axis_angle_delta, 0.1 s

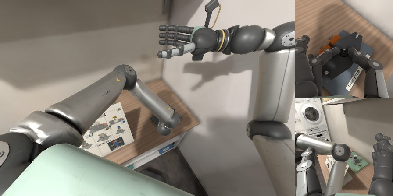R 475 86 603, -23 97 -7, 97 23 -2, 126, tips 0 -75 145, 23 74 147, 0 74 147, -23 74 147. L 570 19 93, 81 2 -59, 1 -100 -1, 17, tips 0 18 145, 23 -78 145, 0 -16 147, -23 -78 145. Base. Camera 130 24 741, 62 21 -76, 32 -95 0

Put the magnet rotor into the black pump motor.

right position: 0.0 0.0 0.0; rotation: -0.05 -1.00 0.05 0.1
left position: 0.3 1.4 2.3; rotation: -0.06 0.26 0.96 2.1; gripper: 2.3; thumb: 0.0 0.4 0.0; index: 0.0 -0.6 -0.3; middle: 0.0 -0.4 0.0; ring: 0.0 -0.6 -0.3
base: 0.0 0.0 0.0
